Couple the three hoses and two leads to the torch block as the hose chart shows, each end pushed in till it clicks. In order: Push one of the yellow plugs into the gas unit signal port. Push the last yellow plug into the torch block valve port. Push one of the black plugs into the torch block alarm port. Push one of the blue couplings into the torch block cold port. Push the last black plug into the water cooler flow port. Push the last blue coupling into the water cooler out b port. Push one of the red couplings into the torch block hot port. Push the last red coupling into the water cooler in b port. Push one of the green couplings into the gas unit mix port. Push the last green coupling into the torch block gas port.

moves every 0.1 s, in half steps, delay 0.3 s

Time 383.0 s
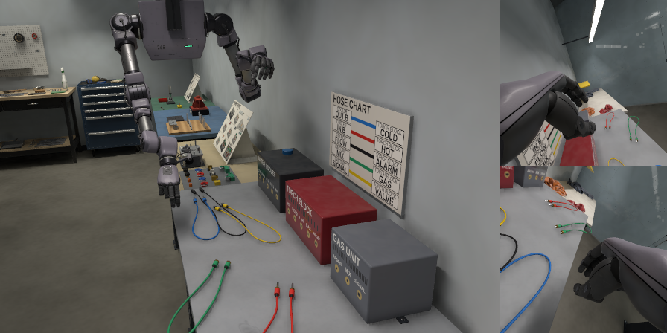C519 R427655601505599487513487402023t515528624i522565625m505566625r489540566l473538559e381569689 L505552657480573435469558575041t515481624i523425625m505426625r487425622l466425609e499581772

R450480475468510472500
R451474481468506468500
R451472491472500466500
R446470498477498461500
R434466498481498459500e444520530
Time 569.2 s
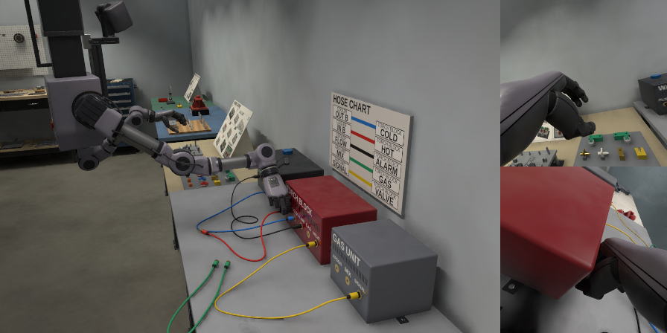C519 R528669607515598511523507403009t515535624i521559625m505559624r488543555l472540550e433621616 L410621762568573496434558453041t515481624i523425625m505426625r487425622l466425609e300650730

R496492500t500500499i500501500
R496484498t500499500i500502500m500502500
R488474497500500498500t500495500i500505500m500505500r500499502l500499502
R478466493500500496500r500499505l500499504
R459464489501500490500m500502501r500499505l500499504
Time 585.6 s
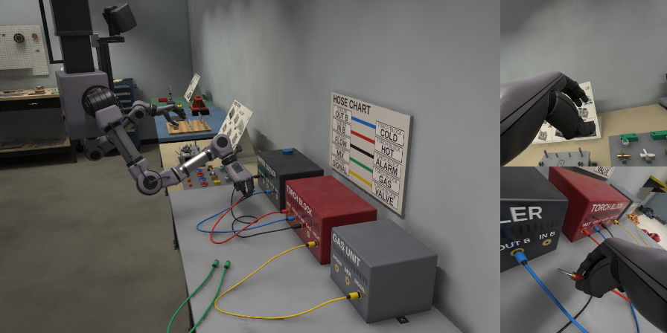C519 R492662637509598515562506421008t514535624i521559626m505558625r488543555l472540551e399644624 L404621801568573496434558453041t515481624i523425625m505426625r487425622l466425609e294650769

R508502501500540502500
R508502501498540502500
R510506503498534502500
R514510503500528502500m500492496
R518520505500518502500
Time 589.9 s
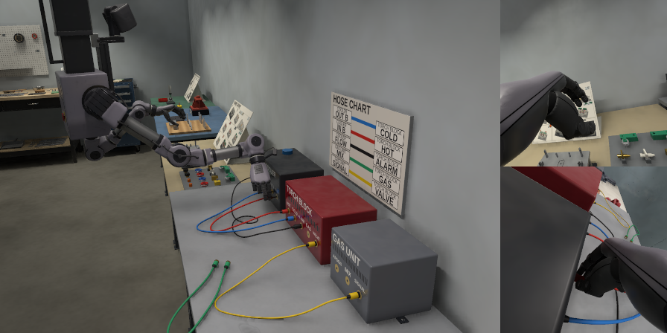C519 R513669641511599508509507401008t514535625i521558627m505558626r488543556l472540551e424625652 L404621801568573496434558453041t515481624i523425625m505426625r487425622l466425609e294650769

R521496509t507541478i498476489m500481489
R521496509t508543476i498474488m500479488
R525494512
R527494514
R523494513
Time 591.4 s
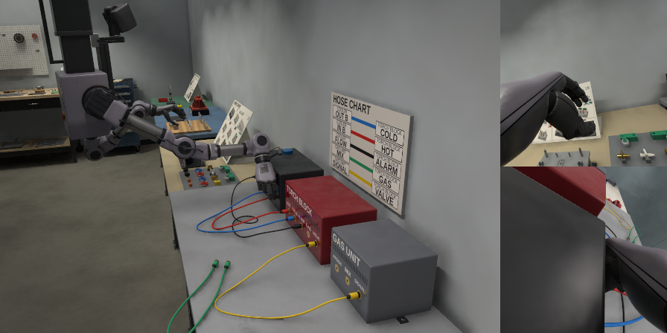C519 R518668643510599507509507401007t513536625i521558627m505558626r488543555l472540551e429617656 L404621801568573496434558453041t515481624i523425625m505426625r487425622l466425609e294650769

hold
R498500498t507542477i498475488
R500500500t506531485i499482492m500486492r500499503l500499502
Rt503510496i500497497m500499497r500499505l500499504
Rt502494500i501507499m500507500r500497509l501497506
R498492498t502491500i501508499m500508500l501498506
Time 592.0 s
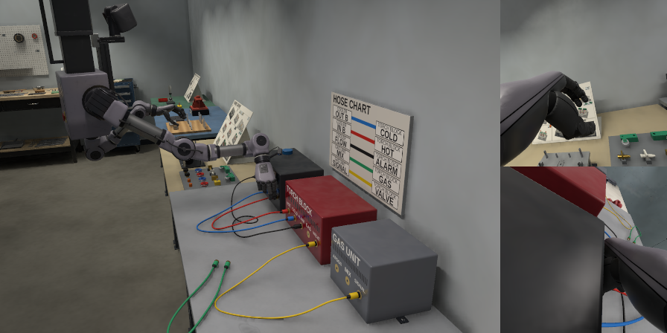C519 R518668642511599508509507401007t513536625i521558627m505558626r488543555l472540551e429618655 L404621801568573496434558453041t515481624i523425625m505426625r487425622l466425609e294650769

R496482496t501497500i500500499m500501501r500499505
R488472495500500498500t500498500i500501500m500501500
R478466493500500496500t500499500m500501500
R459464489503500490500
R443466486505500484500m500501500
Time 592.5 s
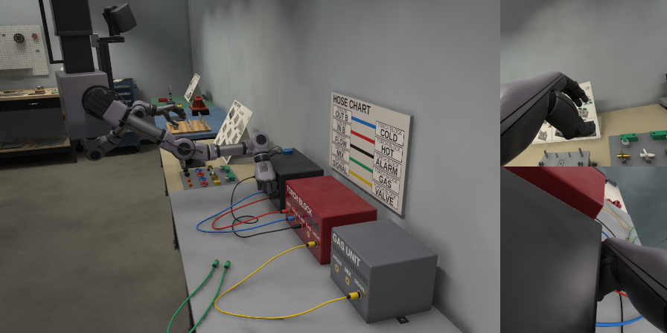C519 R518667642511599508509507401020t515529624i522565625m505565625r489540565l473537559e429619655 L404621801568573496434558453041t515481624i523425625m505426625r487425622l466425609e294650769

R431468482505500482500
R431470482505500482500
R447476485505500486500
R465486490503500490500
R482492495
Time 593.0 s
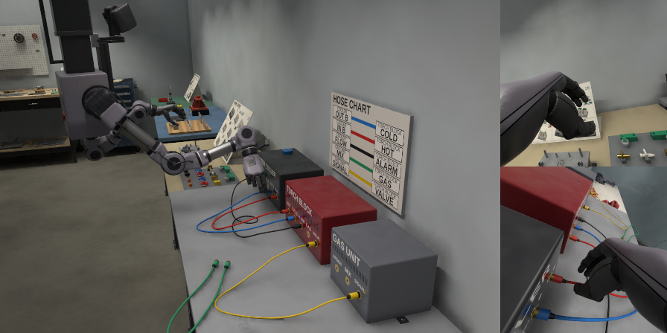C519 R505657639523597510510508401022t515529624i522565625m505565625r489540566l473537559e413636643 L404621801568573496434558453041t515481624i523425625m505426625r487425622l466425609e294649770

hold
hold
hold
hold
B499499500
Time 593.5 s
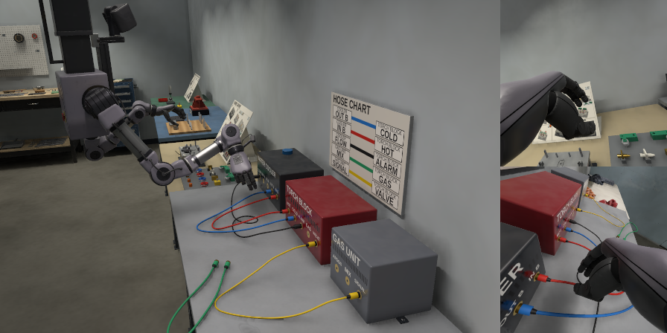C519 R498654637529595512511509401022t515529624i522565625m505565625r489540566l473537559e409640639 L404621801568573496434558453041t515481624i523425625m505426625r487425622l466425609e294649769

B497495500
B493488500
B488479500
B483469500
B478461500
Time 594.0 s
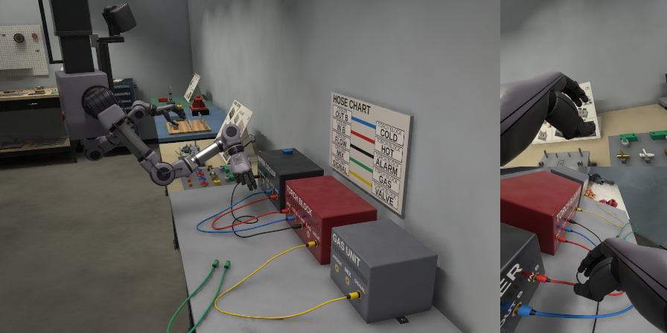C519 R498654636529595512510509401022t515529624i522565625m505565625r489540566l473537559e409640638 L404621800568573496434558453041t515481624i523425625m505426625r487425622l466425609e294650769

B474454500
B471449500
B468444499
B466440499
B465438500
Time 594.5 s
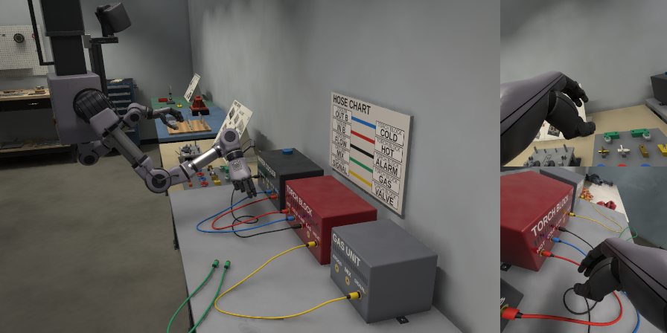C519 R498654615529595512510509401022t515529624i522565625m505565625r489540566l473537559e408640620 L403621778568573496434558453041t515481624i523425625m505426625r487425622l466425609e293649750

B465438500
B466440500
B467442500
B468444500
B471449500
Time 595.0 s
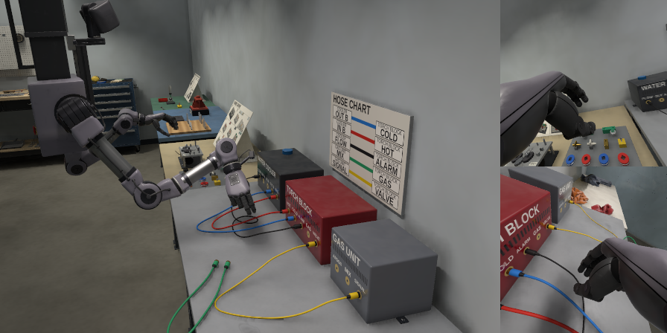C519 R496654575529595512510509401022t515529624i522565625m505565625r489540566l473537559e407640577 L402621738568573496434558453041t515481624i523425625m505426625r487425622l466425609e291650707

B474455500
B479462500
B483470500
B488479500
B493488500
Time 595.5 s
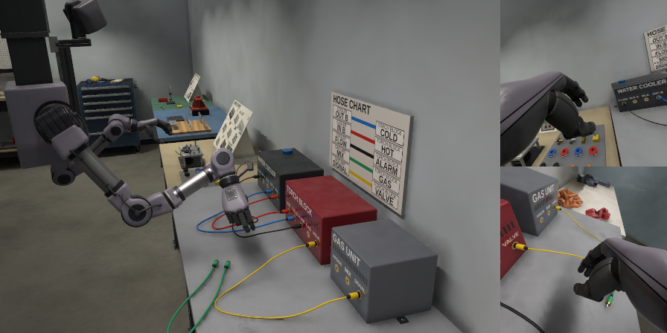C519 R495654547529595512510509401022t515529624i522565625m505565625r489540566l473537559e406640552 L400621711568573496434558453041t515481624i523425625m505426625r487425622l466425609e290650682

hold
hold
hold
hold
hold
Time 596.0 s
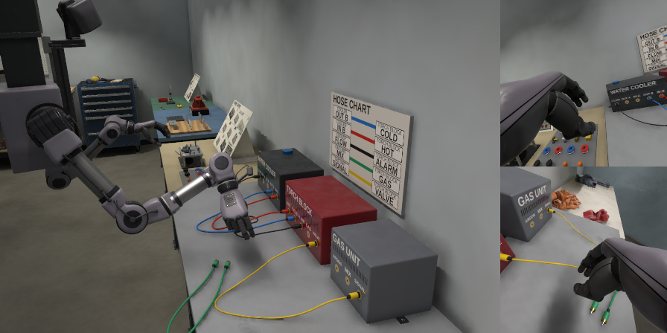C519 R495654538529595512510509401022t515529624i522565625m505565625r489540566l473537559e405640540 L400621702568573496434558453041t515481624i523425625m505426625r487425622l466425609e290650670

R498500498500494500500
R494502498498488500500
R486502497496478500500
R482504495496470500500
R480504495494466500500
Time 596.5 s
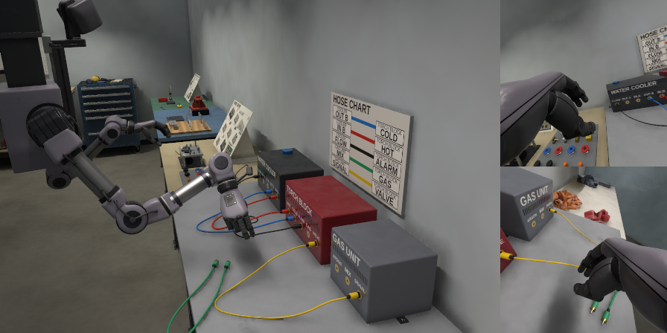C519 R494654538529595513513509401022t515529624i522565625m505565625r489540566l473537559e405640540 L400621702568573496434558453041t515481624i523425625m505426625r487425622l466425609e290650671

R480504493494464500500
R480504493494462500500
R480504493494462502500
R480504493496464502500
R480504495496462500500
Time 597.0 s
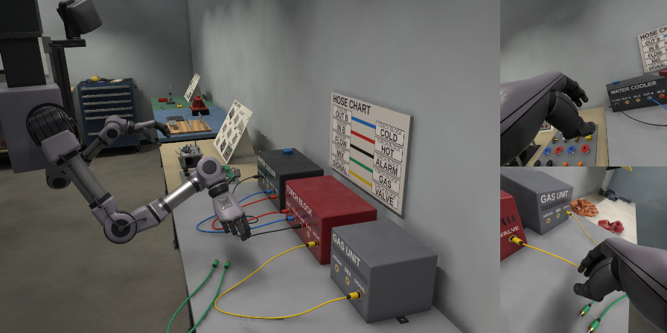C519 R489655537524596515540504408022t515529624i522565625m505565625r489540566l473537559e398643532 L400621702568573496434558453041t515481624i523425625m505426625r487425622l466425609e290649671

R480504493494462500500
R480504493494462500500
R480502495496464500500
R480502495496464500500
R480504493494462500500
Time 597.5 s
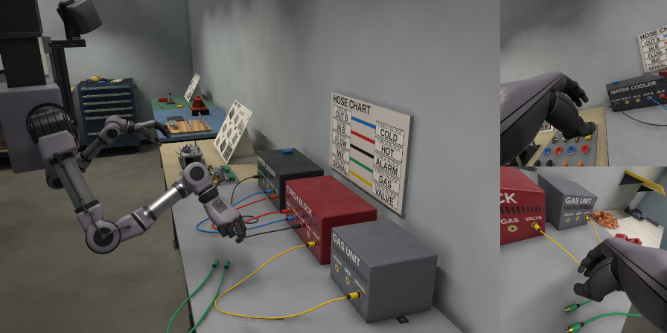C519 R484656536518597517568500427022t515529624i522565625m505565625r489540566l473537559e390644518 L400621702568573495434558453041t515481624i523425625m505426625r487425622l466425609e290649671

R480504493494462500500
R480504493496464502500
R480506493496464502500
R483514489496472500500
R485522485498480500500
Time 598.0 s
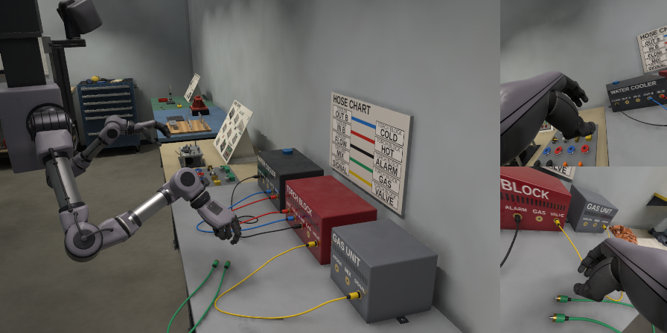C519 R478657535511598517589497454022t515529624i522565625m505565625r489540566l473537559e383638499 L400621702568573495434558453041t515481624i523425625m505426625r487425622l466425609e290649671

R489532479500488500500
R492536472500494500500
R494530476
R497522484
R499510492
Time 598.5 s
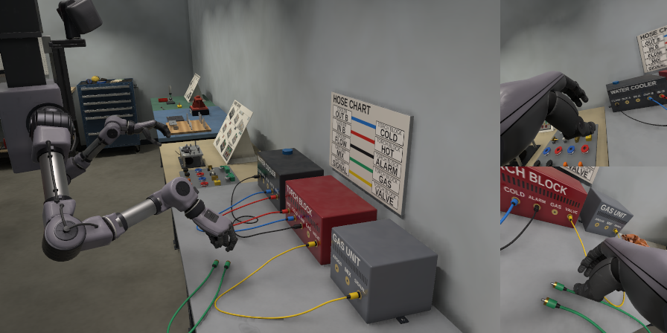C519 R474662531507598516596497472022t515529624i522565625m505565625r489540566l473537559e379626482 L400621702568573495434558453041t515481624i523425625m505426625r487425622l466425609e290649671

R500504498
hold
hold
hold
hold
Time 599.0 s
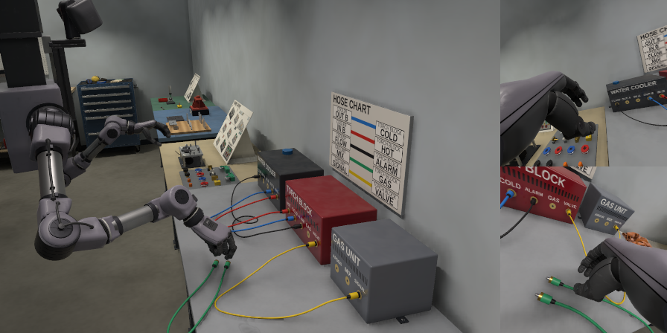C519 R473666528508598516596497473022t515529624i522565625m505565625r489540566l473537559e378623479 L400621702568573496434558453041t515481624i523425625m505426625r487425622l466425609e290649671

hold
R502500502
hold
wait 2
R503512510500498500500t500501500i500499500m500498500
R505524522498494500500t500505499m500498499r500500499
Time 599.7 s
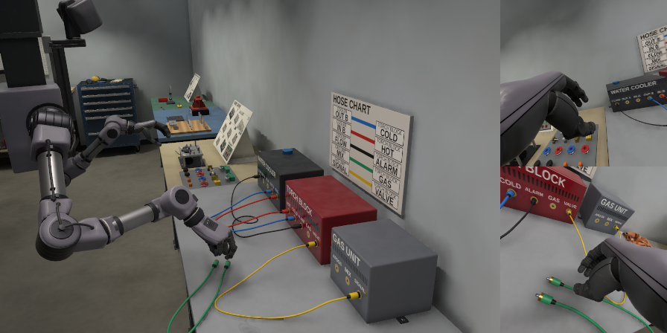C519 R473666528507598516596497473022t515529624i522565625m505565625r489540566l473537559e378624480 L400621702568573496434558453041t515481624i523425625m505426625r487425622l466425609e290650671

R508536536498492502500t500501500m500499500r500499500
R511542539498492500500
R508544536498492500500r500500501
R506540528498494500500
R503536518
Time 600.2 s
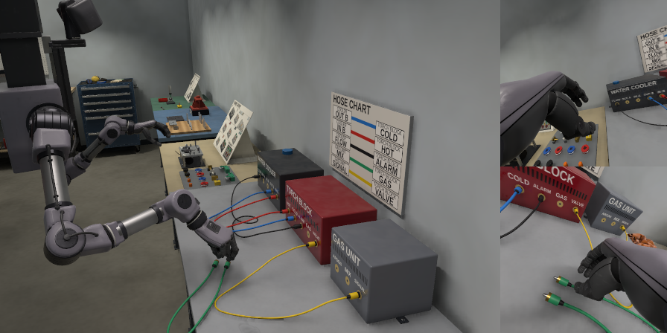C519 R475672533506599515597498477018t515531624i522564625m505564625r489540566l473537559e376633488 L400621702568573496434558453041t515481624i523425625m505426625r487425622l466425609e290650671

R503530510500498500500
R500526504
R500518500
R500512500
hold
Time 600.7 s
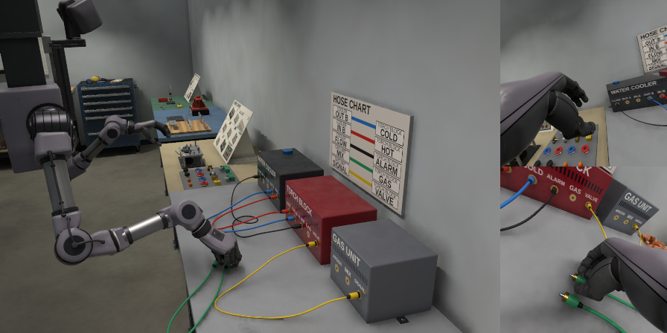C519 R476681538505599515598498481019t515530624i522564625m505564625r489540567l473537559e374643503 L400621702568573496434558453041t515481624i523425625m505426625r487425622l466425609e290650671

Rt500504500i500497500m500498501
Rt500505500i500495500m500497501
Rm500496501
Rt500506500i500495500m500496501
Rt500501500i500500499m500498501
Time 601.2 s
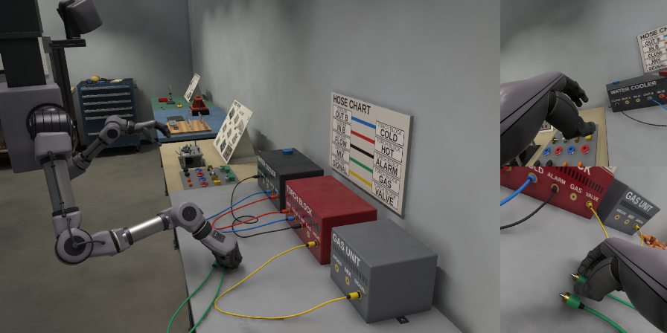C519 R476682538505599514598497481017t515530625i522562625m505562625r489540567l473537559e374644504 L400621702568573496434558453041t515481624i523425625m505426625r487425622l466425609e290649671

Rt501510497i500496499m500498499r500500499
Rt502518493i499492497m500494496r500500497l500500498
Rt502524490i499488496m500491495
R494506500t502522492m500490496r500500497l500500497
R496498500r500500497
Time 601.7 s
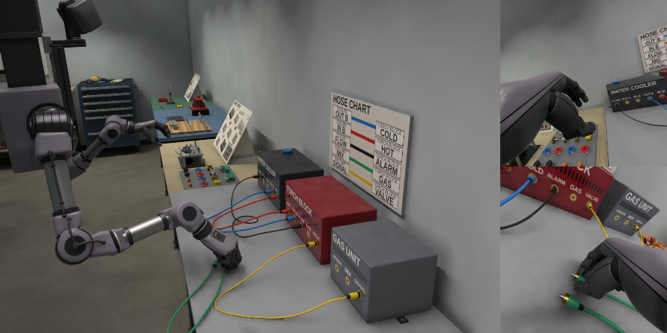C519 R477682538506599514598497481012t515533625i522560625m505560625r489540566l473537559e374644504 L400621702568573496434558453041t515481624i523425625m505426625r487425622l466425609e290650671

R496484500502502502500i499487495r500500497l500500498
R498464500t502519493i499488496r500500497l500500498
R502442498t502514495i499491497m500493497r500500497l500500498
R502428498r500501497l500501498
R500426500l500501498
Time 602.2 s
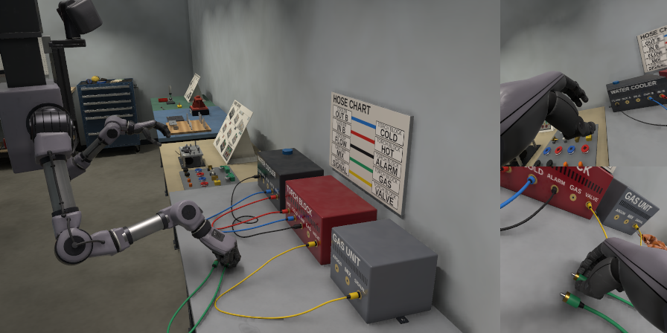C519 R476680539505599515598498480010t515534624i522560625m505559625r489540561l473537555e374643503 L400621702568573496434558453041t515481624i523425625m505426625r487425622l466425609e290650671

R500436500t502516495r500501498
R502452500t502515495r500501499l500501499
R502474500r500501499l500501499
Rr500501499
hold
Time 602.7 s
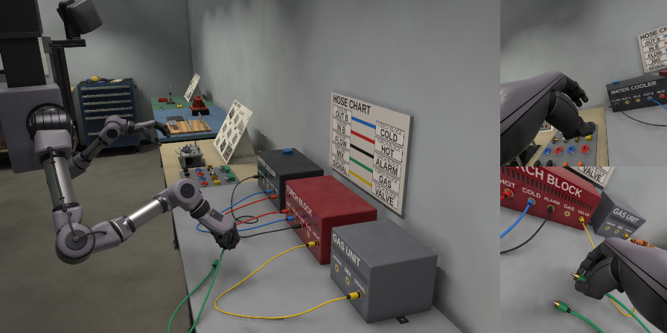C519 R476663538505599515598498480011t515534624i522560625m505559625r488541557l473538552e380637495 L400621702568573496434558453041t515481624i523425625m505426625r487425622l466425609e290649671

Rl500501499
hold
B501498501
B504490504
B508477509
B513462514
B516451518
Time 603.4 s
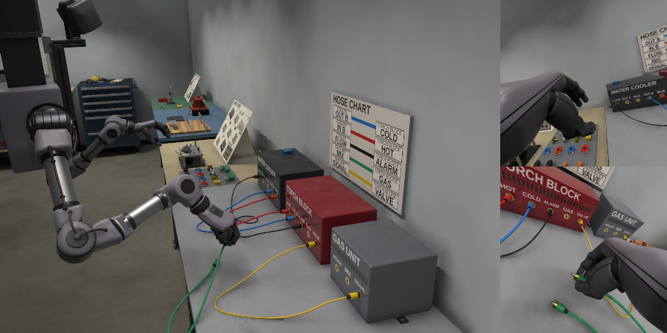C519 R476661538505599515598498480011t515534624i522560625m505559625r488542556l472540551e382635493 L400621702568573496434558453041t515481624i523425625m505426625r487425622l466425609e290650671

B519443521
B520441523
B520443522
B519447520
B515457516
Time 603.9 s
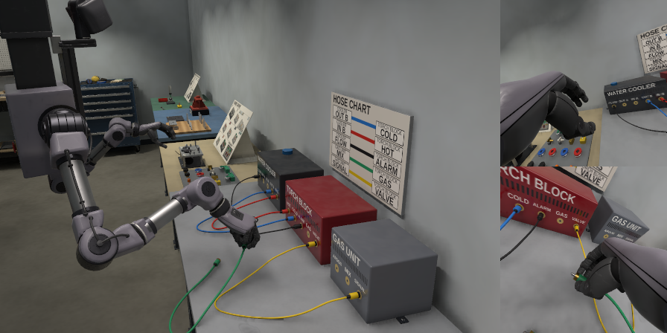C519 R494661532504599515599498485011t515534624i522560625m505559625r488542556l472540551e402635482 L409621692568573499436558449041t515481624i523425625m505426625r487425622l466425609e301649655

B511468512
B506483507
hold
hold
hold
